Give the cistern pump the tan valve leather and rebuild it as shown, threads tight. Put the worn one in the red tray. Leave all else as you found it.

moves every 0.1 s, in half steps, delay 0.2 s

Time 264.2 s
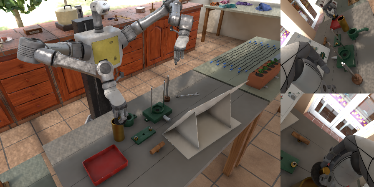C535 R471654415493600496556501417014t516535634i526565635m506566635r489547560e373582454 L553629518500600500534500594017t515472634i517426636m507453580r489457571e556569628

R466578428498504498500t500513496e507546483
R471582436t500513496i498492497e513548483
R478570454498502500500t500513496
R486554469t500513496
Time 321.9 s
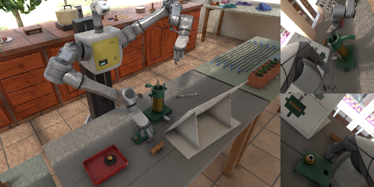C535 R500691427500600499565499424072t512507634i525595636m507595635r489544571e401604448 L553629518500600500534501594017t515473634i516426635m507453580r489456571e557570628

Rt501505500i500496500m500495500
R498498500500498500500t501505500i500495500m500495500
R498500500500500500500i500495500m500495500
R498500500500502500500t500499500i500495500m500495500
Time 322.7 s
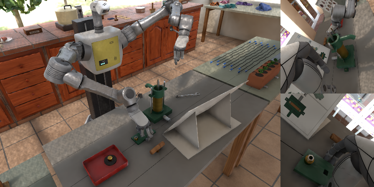C535 R500691427500600499565499424057t512513634i526586636m507585635r489544571e401604448 L553629518500600500534501594017t515473634i516426635m507453580r489456571e557570628

R498500502502502502500t501520498i499491499m500489498r500500498
R498500502500498502500t503533494i498484497m500484496r500500497
R498500502500498500500t503536491i498481496m500482495r500500497
R498500502500502500500t503537491i499480496m499481495r500500497
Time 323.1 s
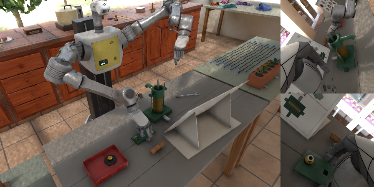C535 R500691427500600500565500424054t513514634i526585636m507585635r489544571e401604448 L553629518500600500534501594017t515473634i516426635m507453580r489456571e557570628

Rt503536491r500500497
R498498502500500500500t503536491r500500497
R498496502500498500500t503536490r500500497
R498490502t503536490i498480496m500481494r500501497
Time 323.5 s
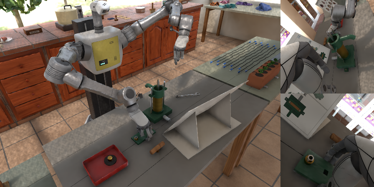C535 R500691427500600499565500424052t513516634i526584635m507584635r489544567e401604448 L553629518500600500534501594017t515473634i516426635m507453580r489456571e557570628

R498472502t503536490r500501497e502480504
R500448504t503536491r500501497e500466506
R505422512t503536490r500501498e501450510
R508404519t503536490e503444514
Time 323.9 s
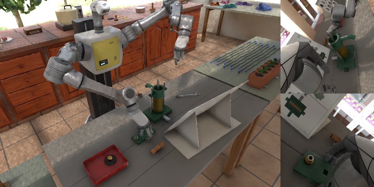C535 R500690427500600500565500424052t513516634i526584635m507584635r489545563e400603448 L553629518500600500534500594017t515473634i516426635m507453580r489456571e557570628

R510398523t503536490r500502499e503442516
R510398525t503536490e505444518
R510402527t503536490e508444519
R510402529t503536490e508446521
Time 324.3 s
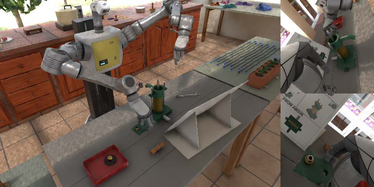C535 R501674430500600499565499424052t513516634i526584635m507584635r489546561e399592451 L553629518500600500534500594017t515473634i516426635m507453580r489456571e557570628

R512402529t503536490e510450521
R512402529t503536490e510450523
R512404529t503536491e512452523
R510406531t503536491e512456523
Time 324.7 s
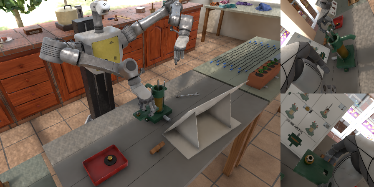C535 R504655436500600499565500424052t513516634i526584635m507584635r489547560e399581455 L553629518500600500534500594017t515473634i516426635m507453580r489456571e557570628

R515408537t503536490e516458525
R517414545t503536490i498481496e522460528
R525428558t503536490e532464528
R530446572500502500500t503536490e540470529
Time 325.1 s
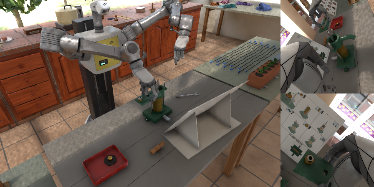C535 R507636442500600499565500424052t513516634i526584635m507584635r489547560e400571460 L553629518500600500534500594017t515473634i516426635m507453580r489456571e557570628

R536468581t503536490e550476528
R537486585t503536490e554482528
R537494585t503536490e556486528
R532500578t503536490e554492526
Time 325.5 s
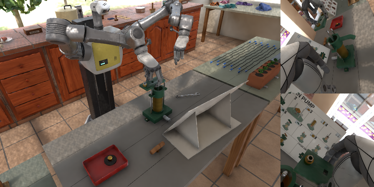C535 R514626456500600500565500424052t513516634i526584635m507584635r489547560e407564465 L553629518500600500534500594017t515473634i516426635m507453580r489456571e557570628

R520508555500498500500t503536490e539502515
R508516527500494500500t503536490e520508502
R498512506t503536490
R496502498t503536490
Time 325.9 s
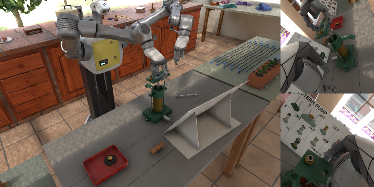C535 R521627471500600499565500424052t513516634i526584635m508584635r489547560e417562470 L553629518500600500534501594017t515473634i516426635m507453580r489456571e557570628

Rt503536490
Rt503536490
Rt503536490
Rt503536490
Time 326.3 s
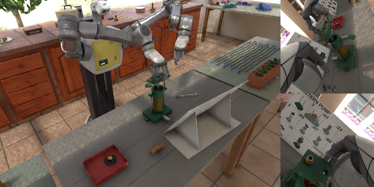C535 R521629472500600499567500425052t513516634i526584635m507584635r489547560e417563470 L553629518500600500534500594017t515473634i516426635m507453580r489456571e557570628

Rt503536490
R494494500t503536490
Rt503536490
Rt503536490
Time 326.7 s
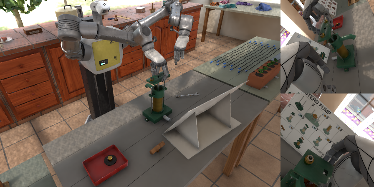C535 R521629472500600499567500425052t513516634i526584635m507584635r489547560e417563470 L553629518500600500534501594017t515473634i516426635m507453580r489456571e557570628

Rt503536490
Rt503536490
R496496500500502500500t503536490
R496500500500504498500t503536490
R496504500t503536490
R496508500t503536490
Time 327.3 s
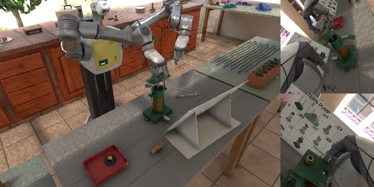C535 R521629472500600499566500425052t513516634i526584635m507584635r489547560e417563470 L553629518500600500534501594017t515473634i516426635m507453580r489456571e557570628

R498508500t503536490
R498508500t503536490
R496504500t503536490
Rt503536490
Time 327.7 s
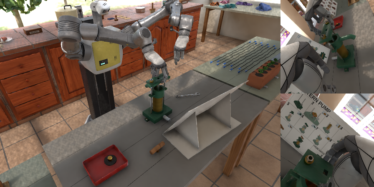C535 R521632472500600499565499424052t513516634i526584635m507584635r489547560e418564469 L553629518500600500534501594017t515473634i516426635m507453580r489456571e557570628

Rt503536490
Rt503536490
Rt504536490
Rt504536490
R496494502t504536490
R496494502502500500500t504536490
Rt504536490
Rt504536490
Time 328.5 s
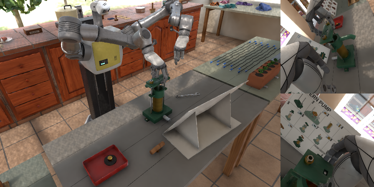C535 R521633472500600499565499424052t513516634i526584635m507584635r489547560e418564469 L553629518500600500534501594017t515473634i516426635m507453580r489456571e557570628

Rt504536490
Rt504536490
Rt504536490
Rt504536490
Rt504536490
R494494500t504536490
Rt504536490
R496492500500500498500t504536490
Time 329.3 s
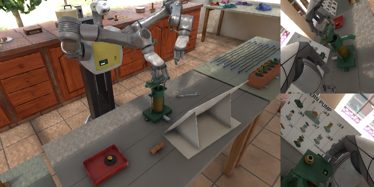C535 R521633472500600500565500424052t513516634i526584635m507584635r489547560e418564469 L553629518500600500534501594017t515473634i516426635m507453580r489456571e557570628

Rt504536490
R496494500t504536490
Rt504536490
Rt504536490
Rt504536490
Rt504536490
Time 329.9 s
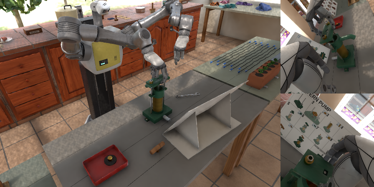C535 R521633472501600500565500424052t513516634i526584635m507584635r489547560e417565468 L553629518500600500534501594017t515473634i516426635m507453580r489456571e557570628

R496498502t504536490
R496502502t504536490
R496504500t504536490
Rt504536490
Rt504536490
Rt504536490
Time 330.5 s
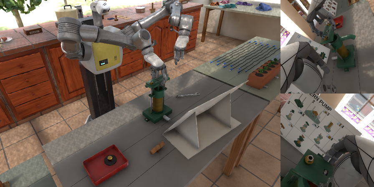C535 R521634472501600500565500424052t513516634i526584635m507584635r489547560e417565468 L553629518500600500534501594017t515473634i516426635m507453580r489456571e557570628

Rt504536490
Rt504536490
R498498500t504536490
R500502500500502500500t504536490
R500504500498504502500t504536490
R500506498498504502500t504536490
R498508500t504536490
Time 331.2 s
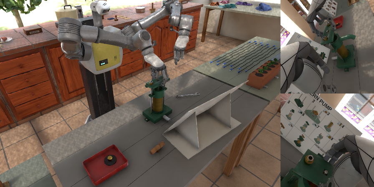C535 R521635472501600500565500424052t513516634i526584635m507584635r489547560e418566468 L553629518500600500534501594017t515473634i516426635m507453580r489456571e557570628

R496510500t504537490
R496510500t504537490
R496512500t504536490m498480494
R496514502t504536490e508508497
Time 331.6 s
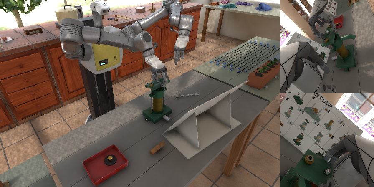C535 R521638471500600500564500423052t513516634i526584635m507584635r489547560e419567468 L553629518500600500534501594017t515473634i516426635m507453580r489456571e557570628

R496514502t504537490e508508497
R496512500t504537490m499481494e508510497
R496512500t504537490e508512497
R496508500t504537490e506508498
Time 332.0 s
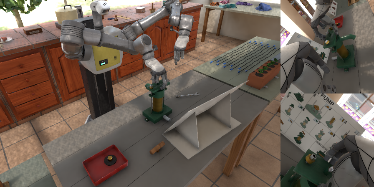C535 R521642471500600499564500423052t513516634i526584635m506584635r489547560e420568467 L553629518500600500534501594017t515473634i516426635m507453580r489456571e557570628

Rt504537490e506504500
Rt504537490
Rt504537490
Rt504537490m500481494
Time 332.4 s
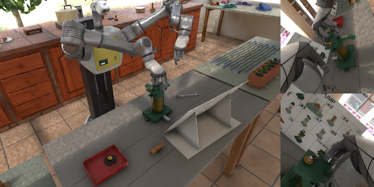C535 R521644471500600499564500423052t513516634i526584635m506584635r489547560e421569467 L553629518500600499534501594017t515473634i516426635m507453580r489456571e557570628

R498500500t502519497i499490499m500490498
Rt500501500i500500501m499500500
Rt500499500i500501500m500501500
R496500500m500501500
R496490500i500501499
R496472500t500500499i500501500m500501500
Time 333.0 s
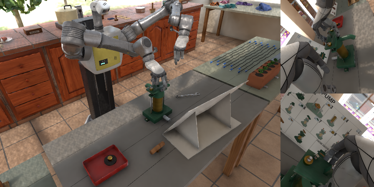C535 R522644471500600499564500423056t512513634i526585636m506585635r489547560e421569467 L553629518500600499534501594017t515473634i516426635m507453580r489456571e557570628

R496452500t499496500i500505500m500505500
R496440500t499493500i500508500m500508500r500498505
R498440502t499492500i500510500m500510500e493474515
R498448500t499496500i500506500m500506500r500499506e495478514
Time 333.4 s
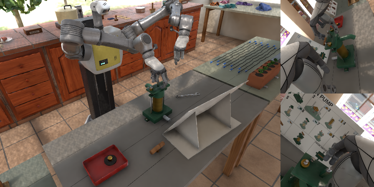C535 R521638471500600500564500423061t512511633i526589636m506589636r489547560e420567468 L553629518500600500534501594017t515473634i516426635m507453580r489456571e557570628

R496464500i500502500m500502500r500499506
R496482498r500499505
Rt500501500r500499504
R498498500r500499502
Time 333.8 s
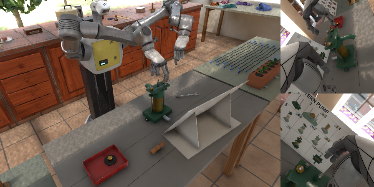C535 R521629472500600500564500423074t511506634i526596636m506596636r489545568e418563470 L553629518500600499534501594017t515473634i516426635m507453580r489456571e557570628

hold
hold
hold
Rt500498501i499502501m500494498
Rt499493501i496508501m499476489
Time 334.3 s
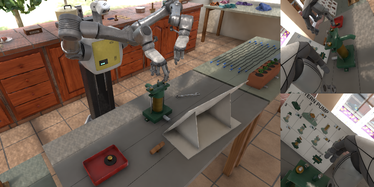C535 R521629471500600499564500423073t511507634i526596635m506596636r489543571e418562470 L553629518500600499534501594017t515473634i516426635m507453580r489456571e557570628

Rt498488500i493511500m499460470
Rt498487499i493512499m500461457
Rt498490499i494508498m501477459
hold
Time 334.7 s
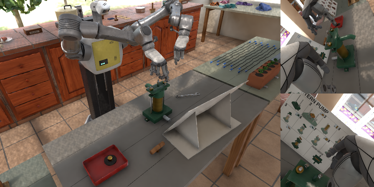C535 R521629471500600499564500423071t510497634i521606636m505562615r489543571e418562470 L553629518500600499534501594017t515473634i516426635m507453580r489456571e557570628

Rm501498490
Rm500500496
R494498500t500502501i500498501m500500498 L494498496t501498500i500502500
R488494497500494498500t501506501i500495501 L484496477496512494500t501495500i500505500
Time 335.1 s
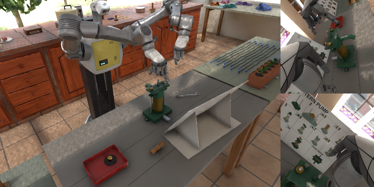C535 R521629471500600499564500423073t509490633i516611635m507547582r489543571e418562470 L553629518500600499534501594017t515473634i516426635m507453580r489456571e557570628

R479492492500486498500t501509501i500491501 L473494456491526489500
R473490488500482500500t502510500i500490500 L463492443489532485500t500496499i500503499
R471490488500482500500t501507500i500490499 L463492441487532485500t501487497i501512497m500500498r500500498e504502444
R471490490500482500500i500491500 L465492442485534485500t500498500i500502500m500501500r500501500e504504444
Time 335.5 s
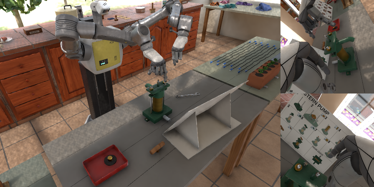C535 R519628470500600499568499427063t510496634i516603636m506547580r489543571e415563469 L550628512504600495545502589011t515468634i517430635m507453580r489456571e557570624

R473490492502480500500t501502499i500490500 L466494444485534485500t500493498i501508498m500500498r500500499e504510444
R473490490502480500500t501506500i500490500 L465494442487534485500t499506502i499495502m500500501r500500501e504514442
R473492490500482500500t502509500i500489500 L465494442487534485500t499505501r500500501e501514440
R473490490500482500500t502510500i500489500 L465494442487534485500
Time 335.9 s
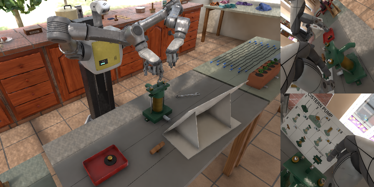C535 R514626468501600500578499437050t511503634i516590636m506547580r489543571e407563466 L543627499512598484565504576000t517461633i517437634m507453579r489457570e557571613

R473488492500482500500t502510500i500489500 L466494444485534487500
R473488492500482500500t502510500i500489500 L466494444485534487500
R473490492500480500500t502509500i500494500 L468494444487534485500
R473490490502480502500t502508500i500495500 L468500446487532487500e493520438
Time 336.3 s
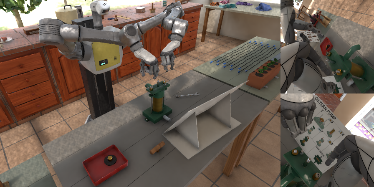C535 R509624466501600499585499448031t513515634i517577636m506547580r489543571e399565463 L536626487516594471582503557008t516467634i516432636m507453580r489457571e557574602

R473490490502482502500t501508500 L470510452487528489500
R475490492500482500500t502509500 L482530471490518495500
R475490494500482500500t500507499i500491498m500500499r500500499 L493542490
R475490494500482500500t500499500i500499500m501500500r499500500e476504496 L500532502
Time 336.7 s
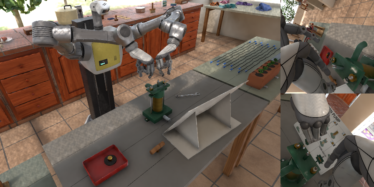C535 R503623464500600500592500460018t514525634i517571636m506547580r489543571e392566462 L530627475517590459593500538009t516467634i516432636m507453580r489457571e556578590

R475488492500482500500t500501500m500500501r500500501e476504498
R473488492500480500500t500504499i500499499m500500501r500500501e478506496 L498500504
R473490492500480500500t501515497i502487496m500500497r500501497
R475490492500482500500t500501500i499502500m500500499r500500499
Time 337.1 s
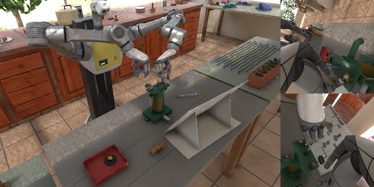C535 R499621462500600500596500473013t515529634i517569636m507547580r489543572e385567461 L530633475516589458593500537009t516467634i516432636m507453580r489457571e558582589

R475492492502484500500m500500501
R477490492502482502500t499494502m500500502r500500502
R477490492500482502500r500500501
R486494497
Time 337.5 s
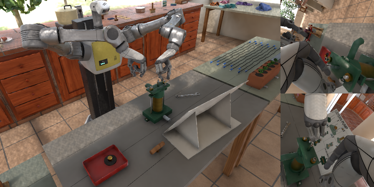C535 R493619460501600500599499485009t516532634i516568635m507547580r489543570e380569460 L530633475516589458593500537009t516467634i516432636m507453580r489457571e558582589

R494496500
R498498502500500500500
hold
L500500502
L500508504496500504500
L502514506495498510500
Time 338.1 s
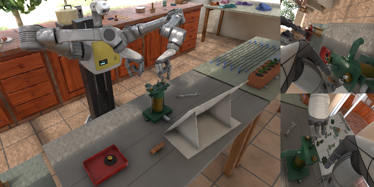C535 R491618459500600500600500492011t515531634i516570635m507547580r489544571e377570460 L530633475516589458593500537009t516467634i516432636m507453580r489457571e558582589

L504518506495498510500
L502518504
L498518502
L498516502
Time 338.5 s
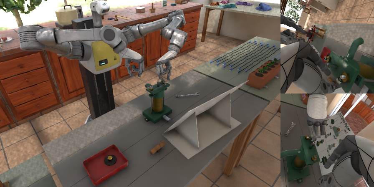C535 R491618459500600500600500492011t515531634i516570635m507547580r489544571e377570460 L531636475512589456592506538009t516467634i516432636m507453580r489457571e560585591

hold
hold
L498498502
hold
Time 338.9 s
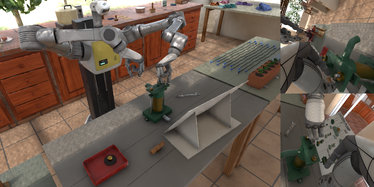C535 R491618459500600500600500492011t515531634i516570635m507547580r489544571e377570460 L531639475512589455592507537009t516467634i516432636m507453580r489457571e560587591

hold
hold
L498498502
L496498502
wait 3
L500504502500500502500e498500494
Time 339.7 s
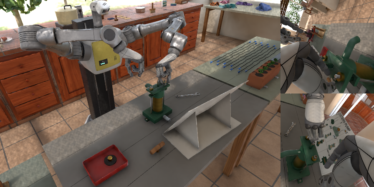C535 R491618459500600500600500492011t515531634i516570635m507547580r489544571e377570460 L530639475512589455593507537009t516467634i516432636m507453580r489457571e560587591

L500510504e500506496
L500510504500500502500
L500510502
hold
hold
